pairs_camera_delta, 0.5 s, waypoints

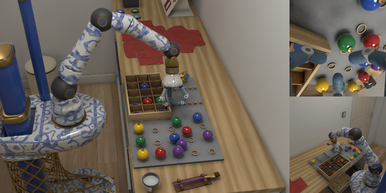R 128 37 1693, 4 95 31, 17 30 -94, 38, tips 0 -27 132, 23 14 132, -23 14 133. Base. Camera 1191, 0 -78 -63

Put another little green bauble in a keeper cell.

position x=+14 y=+31 z=-3 rotation rx=-4.4 ry=+3.0 rz=+0.0 thumb thumb_x=+0 thumb_y=+0 thumb_z=+0 index index_x=+0 index_y=+0 index_z=+0 middle middle_x=+0 middle_y=+0 middle_z=+0 | base forward=+0 left=+0 turn_left=+0.0
